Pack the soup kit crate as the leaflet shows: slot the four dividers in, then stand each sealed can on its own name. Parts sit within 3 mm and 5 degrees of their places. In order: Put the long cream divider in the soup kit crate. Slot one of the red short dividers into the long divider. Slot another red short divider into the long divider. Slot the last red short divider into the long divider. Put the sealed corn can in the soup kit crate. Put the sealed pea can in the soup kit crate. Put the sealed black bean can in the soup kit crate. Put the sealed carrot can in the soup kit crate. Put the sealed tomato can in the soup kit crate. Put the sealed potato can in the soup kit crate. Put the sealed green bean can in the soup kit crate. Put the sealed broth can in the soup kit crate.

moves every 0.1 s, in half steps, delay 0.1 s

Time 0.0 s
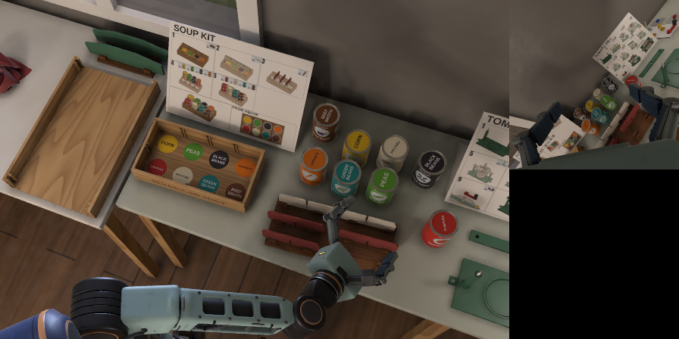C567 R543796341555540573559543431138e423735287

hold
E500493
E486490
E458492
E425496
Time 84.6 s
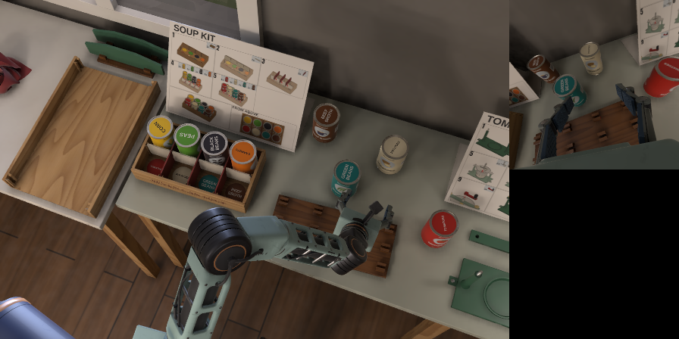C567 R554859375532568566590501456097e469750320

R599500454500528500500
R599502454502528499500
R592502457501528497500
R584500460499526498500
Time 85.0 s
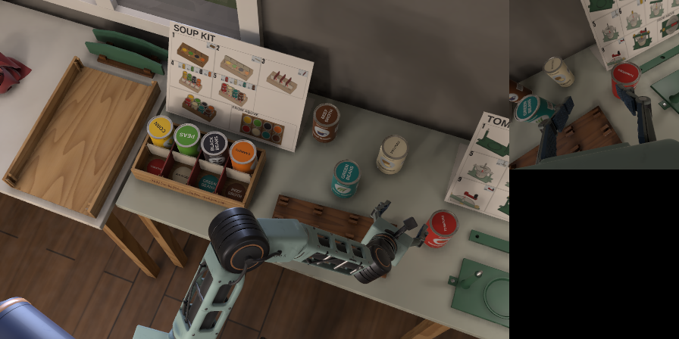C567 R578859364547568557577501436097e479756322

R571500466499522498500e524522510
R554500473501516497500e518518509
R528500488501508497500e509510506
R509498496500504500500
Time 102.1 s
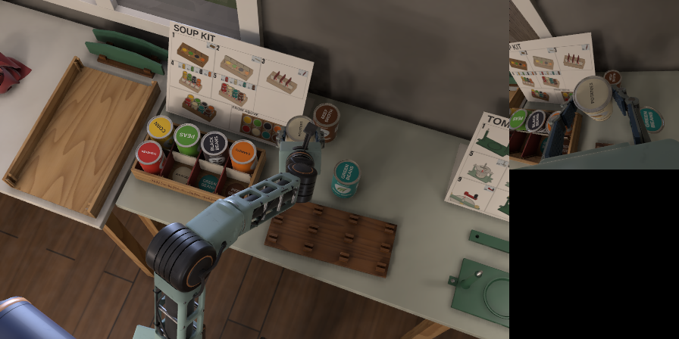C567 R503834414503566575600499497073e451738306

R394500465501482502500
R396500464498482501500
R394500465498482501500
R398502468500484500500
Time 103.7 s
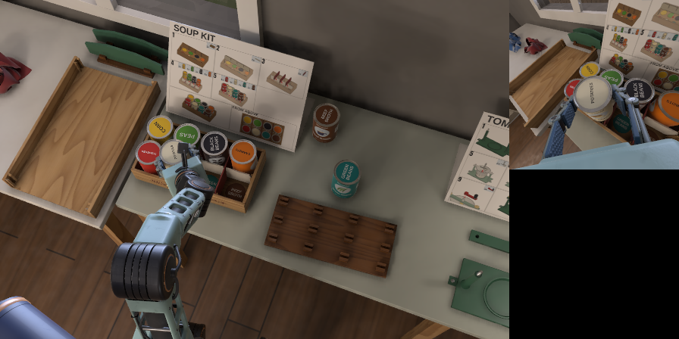C567 R425850410468566568590500543074e439737305

hold
hold
hold
hold
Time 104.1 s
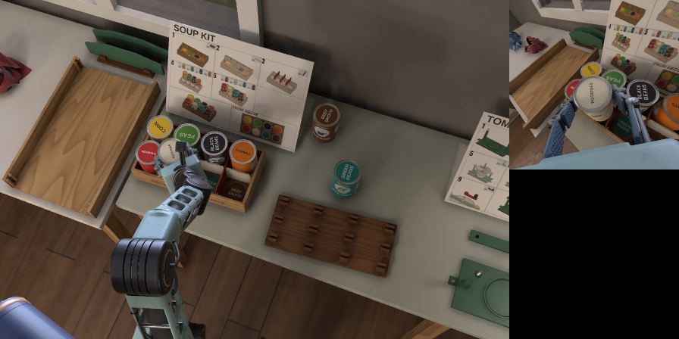C567 R425851410468566568590500543073e438738306

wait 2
R499502503
R496508505
R496512505
R498516501
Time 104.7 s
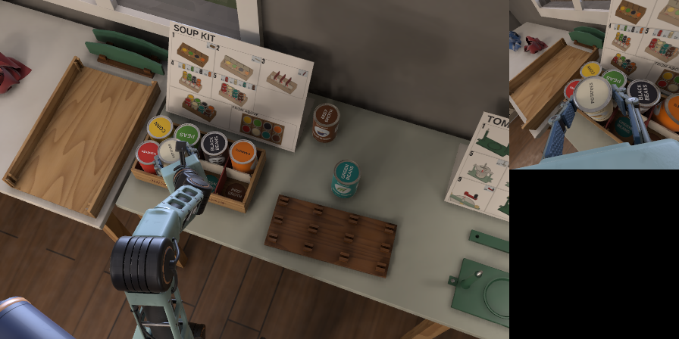C567 R424852411468566568590500543073e438738307

R502520499
R502526499
R501534497
R501542497
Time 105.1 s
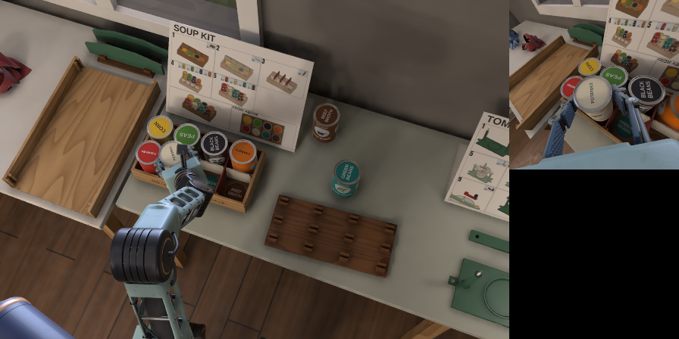C567 R424858411468566568590500543073e437740312

R499544498
R500544500
R500536500
R502526499
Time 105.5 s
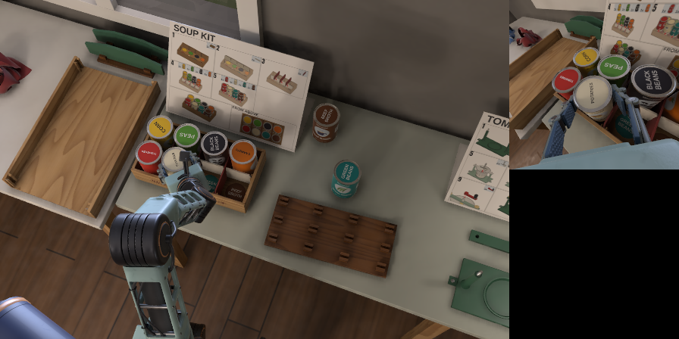C567 R424868412468566568590500543073e434746322

R501512497
hold
hold
R500498500500500500500
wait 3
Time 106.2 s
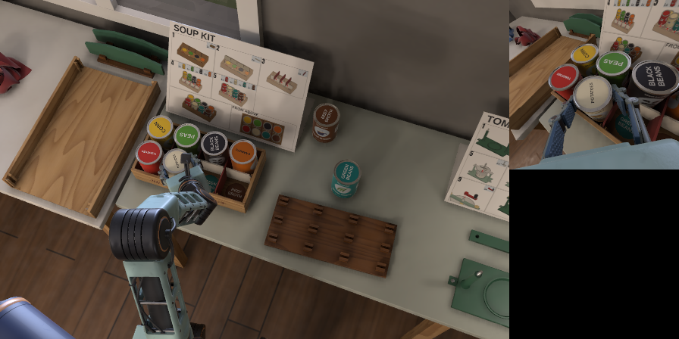C567 R424870412468566568590500543074e434747323

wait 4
R500500500500500500523
hold
hold
hold
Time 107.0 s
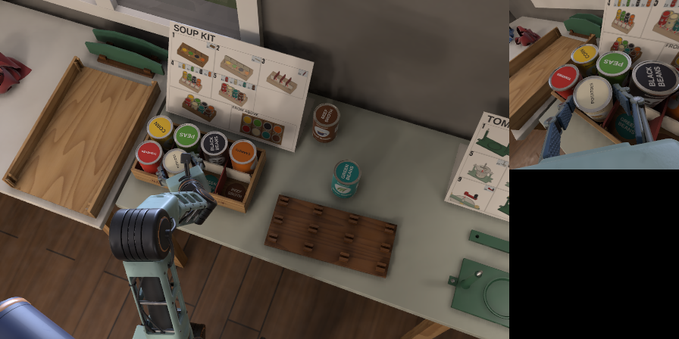C567 R424870412468566568590500543096e434747323

hold
hold
R502494496
R506470484
R518450473500502500500
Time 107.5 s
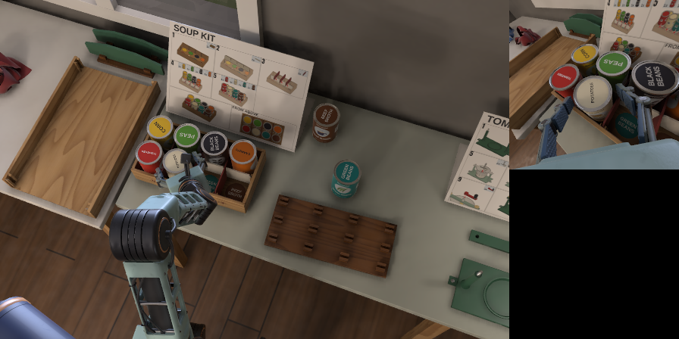C567 R425867410468566568590500543097e435745320

R542450469499514498500
R567466474497526499500
R589480478497528499500
R606490481499528498500
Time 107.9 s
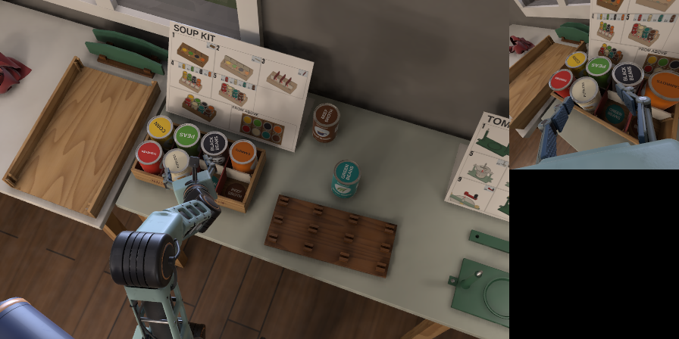C567 R435859405477566571595500531097e438739310

R611494482500526500500
R612496484498526501500
R612496487497526499500
R611498490499524498500
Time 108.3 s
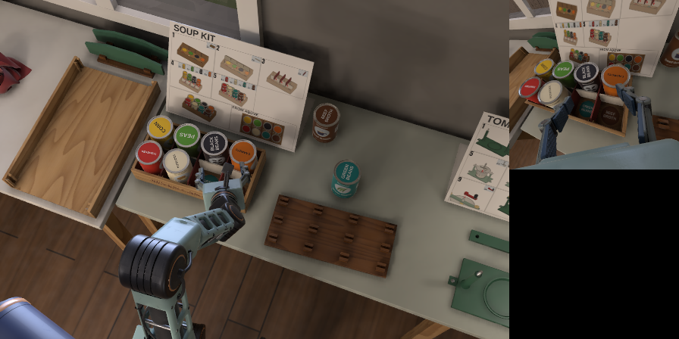C567 R462858401492567574600501510097e444738306

R614500490499524498500
R614502490499526498500
R611502490499524498500
R614502490498524501500
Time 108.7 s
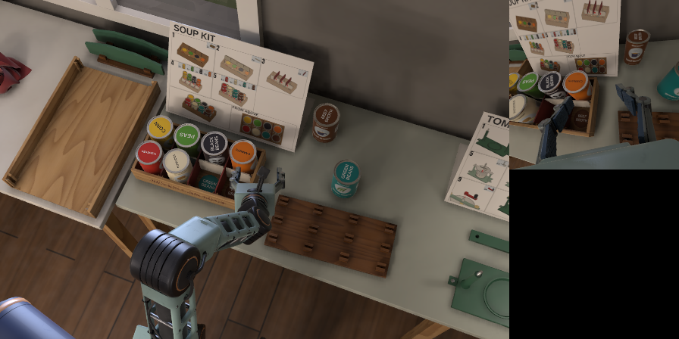C567 R484858399505568573600500494097e447738308

R614502490498524501500
R611502490499524498500
R610500491499524498500
R611500490499524498500
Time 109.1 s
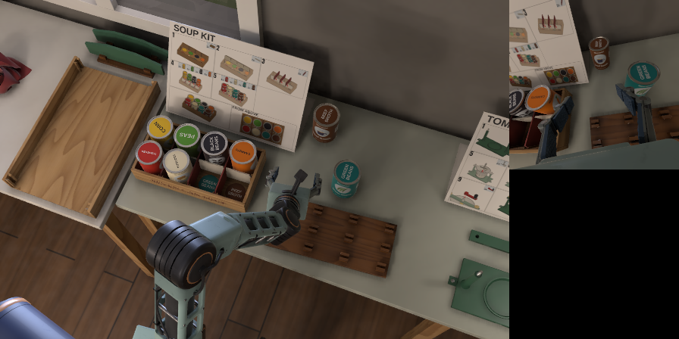C567 R509858396517568571597500477097e453741312

R604502490499524498500
R595500491500522500500
R579500495500518500500e519516521
R563500493499514498500e512514518
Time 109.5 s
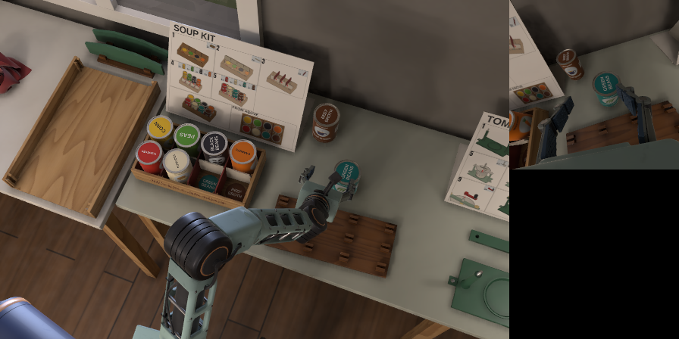C567 R531858394528569567592501461097e460745317

R532500498
hold
hold
hold
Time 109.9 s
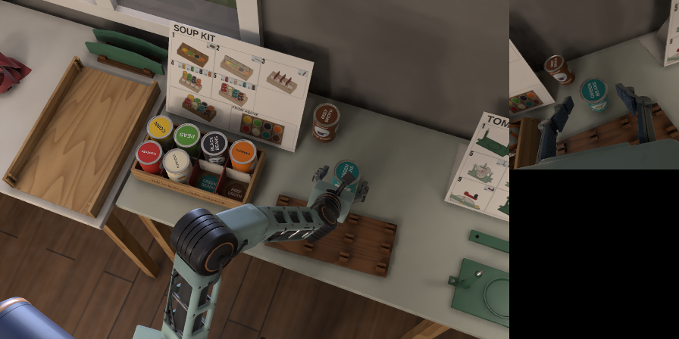C567 R537859394531569565590500457097e462746319

hold
hold
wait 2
R505522511
R510542522
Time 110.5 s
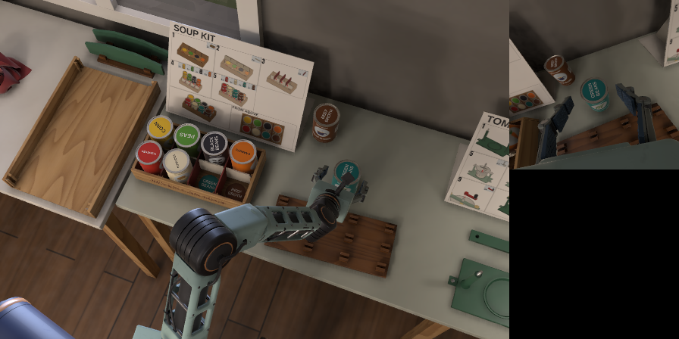C567 R537859394531569565590500457097e462746319

R514550527
R512542525501502502500
R509534520
R507526517
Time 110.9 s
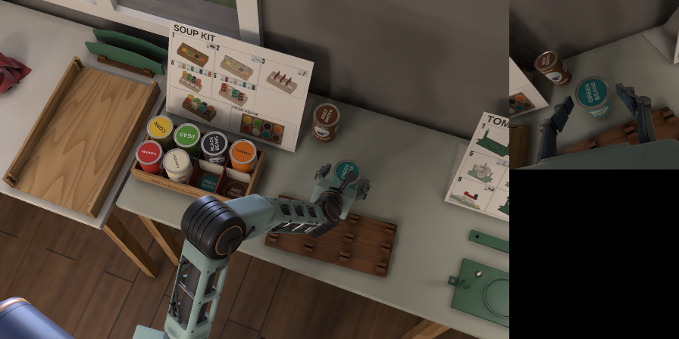C567 R540870400531569565590501457097e466755329

R504514509
hold
hold
R500500500500500500460
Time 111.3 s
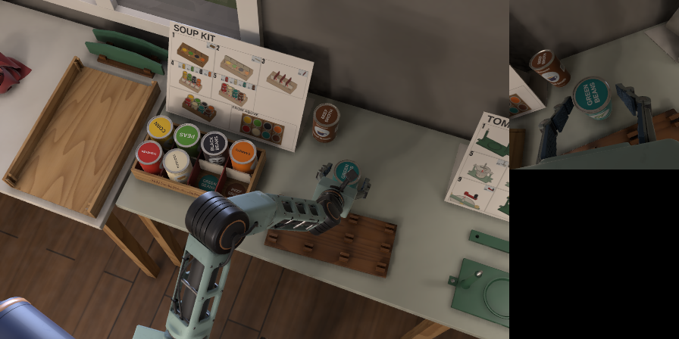C567 R540871401531569565590500457097e466757331

R500500500500500500460
R500500500500500500460
R500500500500500500460
R500500500500500500460
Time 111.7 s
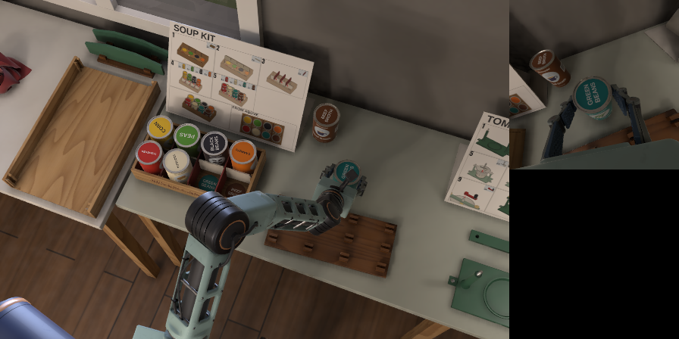C567 R540871401531569565590500457074e466757331

R500500500499500498490
R500496500499500498490
R499472498500498500490
R496442498500494500500
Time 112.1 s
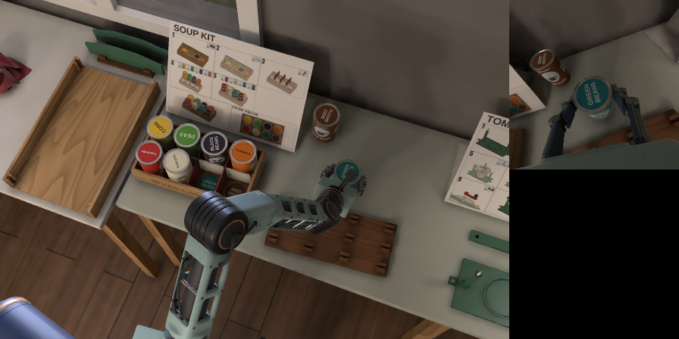C567 R540871401531570565590500457074e466757331

R481416496502486499500
R461408495502478499500
R438414491502474499500
R420428489503474501500
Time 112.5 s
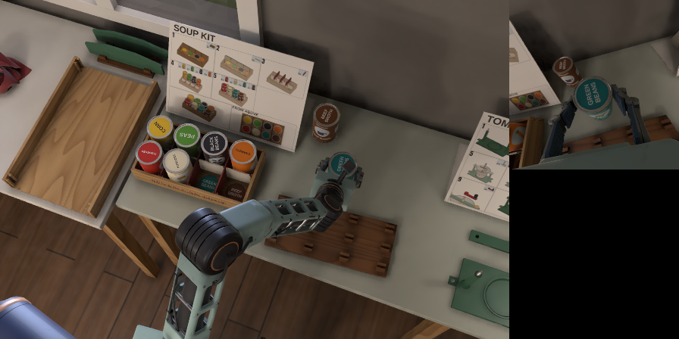C567 R532852400522570568595499470074e462745316

R404450487503474501500
R401470485500474500500
R392484484500474500500
R391492485501474502500
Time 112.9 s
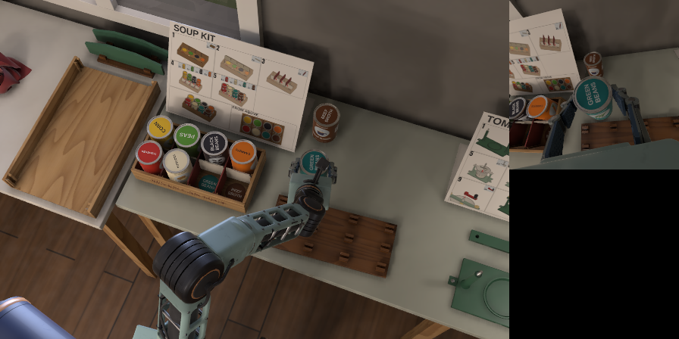C567 R514845397511569571599499486074e457739306

R393498485501474502500
R395500484500474500500
R391502485500474500500
R390504488501474502500
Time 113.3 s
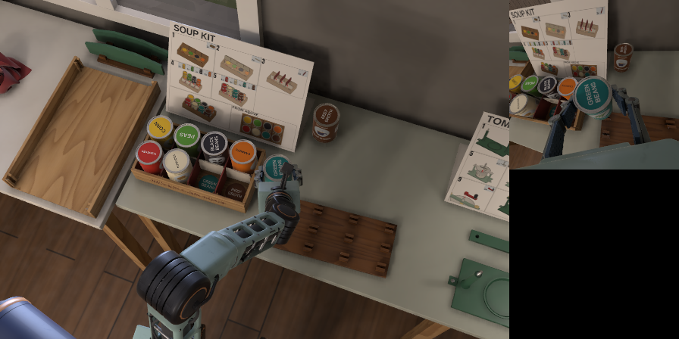C567 R491845393497569572600499504074e452735297

R395504494501476502500
R396504500500476500500
R396506510500474500500
R401508521499474503500
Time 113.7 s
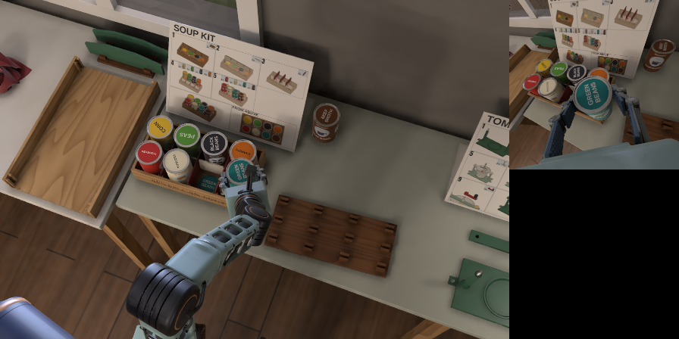C567 R468846393484569570597499523074e448734292

R409510533499476503500
R422510538500480500500
R437510535502484499500
R453510530501486502500
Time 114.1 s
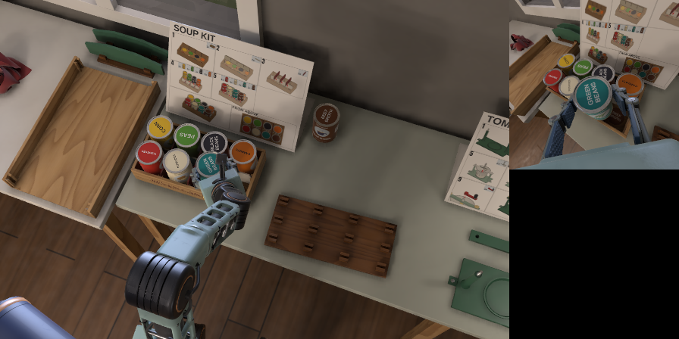C567 R449849400472570566592500538074e447735298

R475506517501492502500
Re492502510
hold
hold
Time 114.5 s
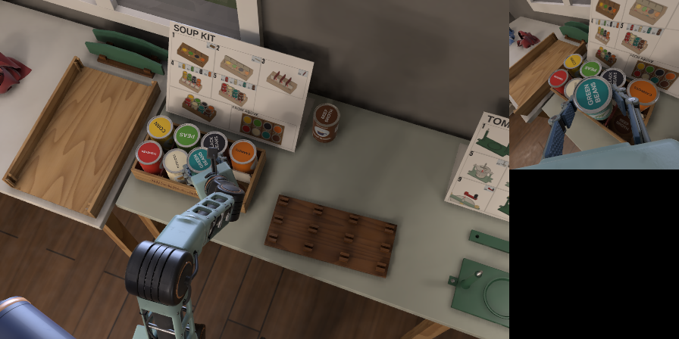C567 R444851403469569565590500543074e445736303

R498502504
R495506506
R495510503
R498514501
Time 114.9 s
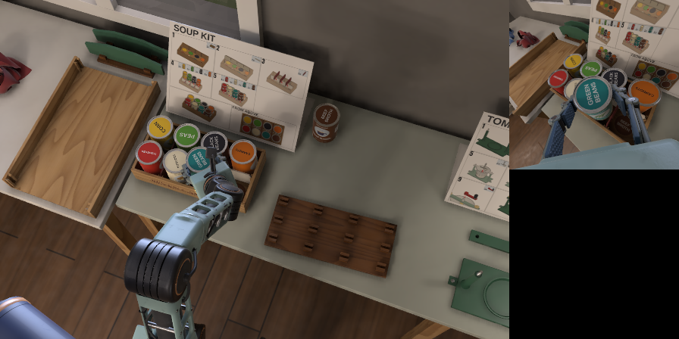C567 R443852404469569565590500543074e445737305

R500520500
R502528499
R501534497
R501542497
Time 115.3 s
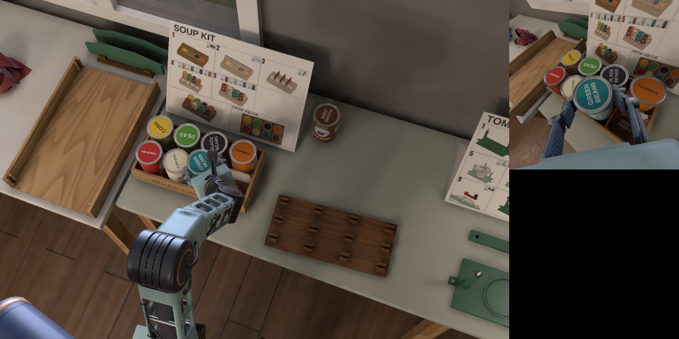C567 R443858405469569565590500543074e445739309

R500544500
R502544499
R501536497
R501526497
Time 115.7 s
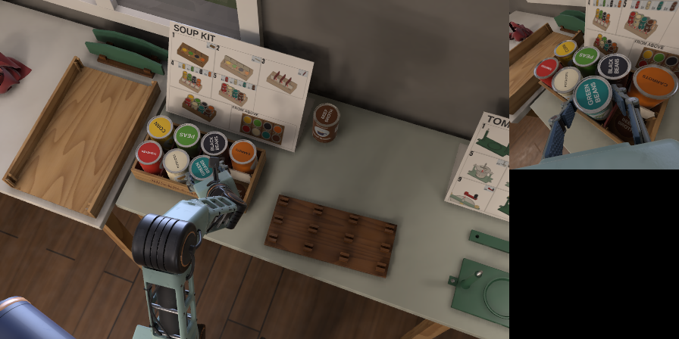C567 R443867405469569565590500543074e446743317

R499512498
hold
hold
R499504498500500500523
hold
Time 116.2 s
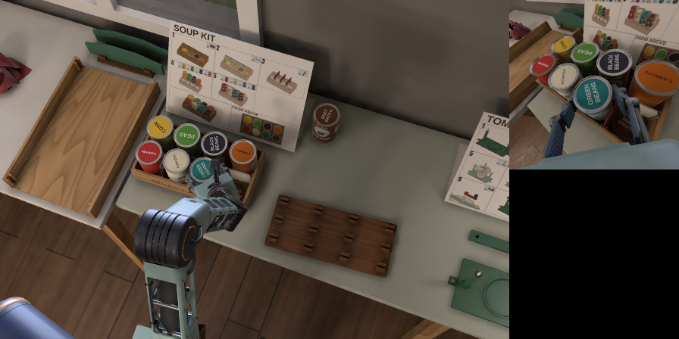C567 R443870405469569565590500543074e446745320

hold
hold
hold
hold
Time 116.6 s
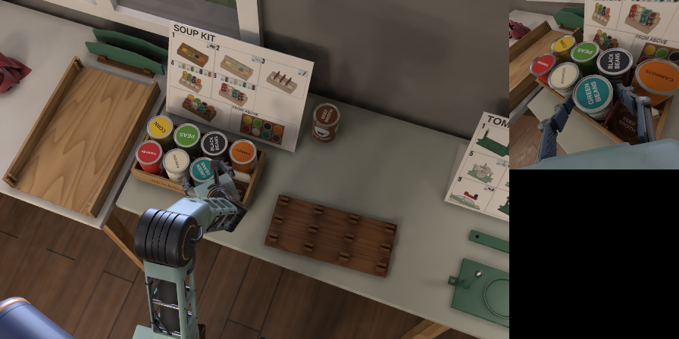C567 R443870404469569565590500543097e446745321

R504482492
R511454480
R525438480
R547442495
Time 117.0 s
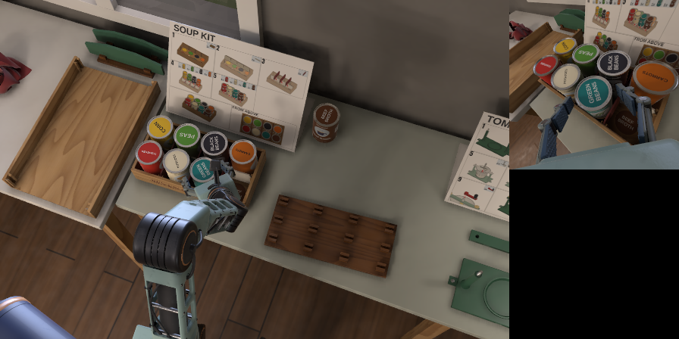C567 R444866403469569566590500543097e446742316

R569458516500498500500
R589472531
R598486537501498502500
R601494542501498502500
